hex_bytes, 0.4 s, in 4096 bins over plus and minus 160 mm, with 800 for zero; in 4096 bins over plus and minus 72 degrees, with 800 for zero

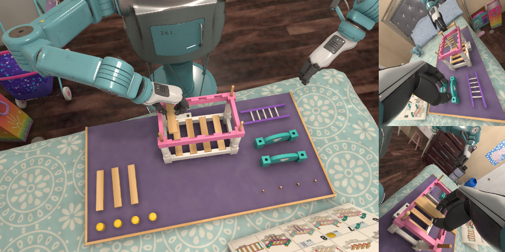R -74 627 365, -1 100 0, 99 1 14, 19, tips 15 29 124, 24 63 126, 7 63 125. L 334 613 469, 0 100 0, 76 0 65, 26, tips 16 -27 124, 24 -67 125, 6 -67 126. Base. Camera 876, -3 89 45, 100 3 0

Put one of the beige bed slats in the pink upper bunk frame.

7FE8299AB800802805F2E800800800800800800800800800800800800800800800BBA800800800800800800800800800800800800
